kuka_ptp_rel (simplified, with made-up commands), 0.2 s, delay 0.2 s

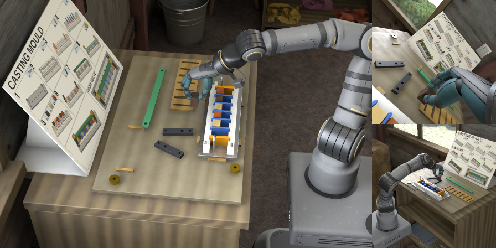R joints 120 37 129 117 -49 45 28, 452 -55 107, 18 -2 -98, 98 -5 18, 15, tips 13 24 105, 21 52 105, 6 53 105. Torso joints 359. Base. Camera 360 1114 1112, 7 -72 -69, -100 -9 -1

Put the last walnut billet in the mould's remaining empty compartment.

PTP_REL {A1 -2.87, A2 3.33, A3 4.10, A4 4.12, A5 -4.16, A6 3.89, A7 7.60}
GRIP(0.6)
